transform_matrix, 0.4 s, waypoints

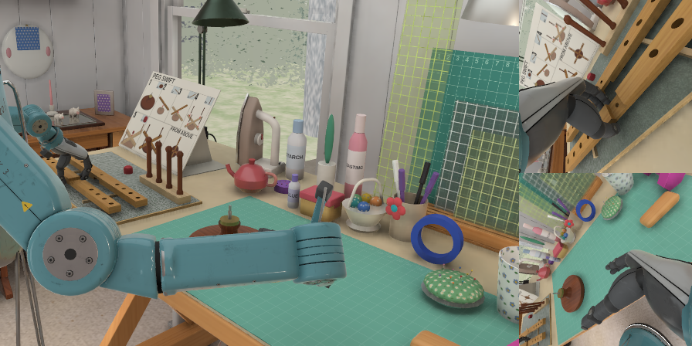R 541 -233 171, -17 96 -22, 77 -1 -64, 96, tips 15 -12 123, 21 106 124, 4 106 125. L 235 609 30, -9 26 -96, -94 -34 0, 37, tips 15 -20 124, 24 -72 126, 6 -72 125. Base. Camera 199 -949 573, 35 88 -32, 94 -35 5
right matrix: 0.617 0.768 -0.172 0.541 0.281 -0.011 0.960 -0.233 0.735 -0.641 -0.223 0.171; gripper: 0.096; thumb: 0.015 -0.012 0.123; index: 0.021 0.106 0.124; middle: 0.004 0.106 0.125
left matrix: 0.326 -0.941 -0.093 0.235 -0.904 -0.339 0.262 0.609 -0.278 -0.001 -0.961 0.030; gripper: 0.037; thumb: 0.015 -0.020 0.124; index: 0.024 -0.072 0.126; middle: 0.006 -0.072 0.125
base: 0.000 0.000 0.000

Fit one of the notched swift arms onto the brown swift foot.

left matrix: 0.326 -0.941 -0.093 0.235 -0.904 -0.339 0.261 0.609 -0.278 -0.001 -0.961 0.030; gripper: 0.017; thumb: 0.015 -0.023 0.125; index: 0.024 -0.066 0.126; middle: 0.007 -0.069 0.125
